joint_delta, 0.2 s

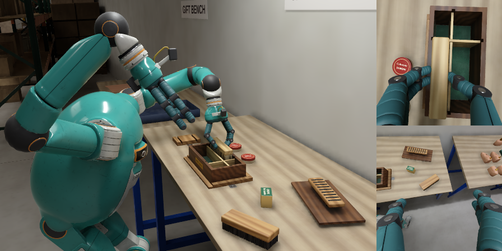R joints 105 134 -33 98 -60 98 -95, 351 -492 360, 57 1 -82, 22 -97 14, 126, tips 0 -75 146, 12 74 147, -12 74 147. L joints 122 65 -73 118 -80 74 -78, 462 46 84, 14 -29 -95, -94 -35 -3, 27, tips 0 23 145, 12 -22 146, -12 -21 146. Torso joints 369. Base. Camera 416 -1293 594, -5 95 -31, 100 5 -4

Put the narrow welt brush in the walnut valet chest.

L499500500501499500501486t500499500i500501500m500501500 B500500500
